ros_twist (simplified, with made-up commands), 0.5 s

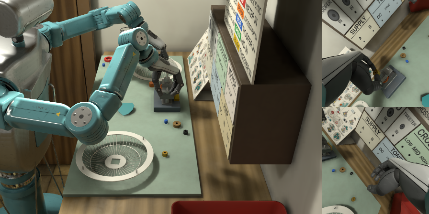R 601 -92 1047, 0 0 -100, 97 23 0, 24, tips 15 28 124, 24 66 125, 6 66 126. L 563 194 1004, -1 0 -100, -98 18 0, 6, tips 18 -32 106, 18 -61 108, 6 -45 63. Base. Camera 573 -1144 1671, 1 84 -54, 100 -1 1

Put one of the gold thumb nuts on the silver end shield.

right_twist: {linear: {x: 0.000, y: 0.000, z: 0.000}, angular: {x: 0.00, y: 0.00, z: 0.00}}
right_gripper: {position: 0.024}
right_thumb: {thumb_x: 0.000, thumb_y: 0.000, thumb_z: 0.000}
right_index: {index_x: 0.000, index_y: 0.000, index_z: 0.000}
right_middle: {middle_x: 0.000, middle_y: 0.000, middle_z: 0.000}
left_twist: {linear: {x: 0.089, y: 0.113, z: -0.116}, angular: {x: 0.00, y: 0.00, z: 0.33}}
left_gripper: {position: 0.000}
left_thumb: {thumb_x: 0.000, thumb_y: 0.000, thumb_z: 0.000}
left_index: {index_x: 0.000, index_y: 0.000, index_z: 0.000}
left_middle: {middle_x: 0.000, middle_y: 0.000, middle_z: 0.000}
cmd_vel: {linear: {x: 0.000, y: 0.000}, angular: {z: 0.000}}
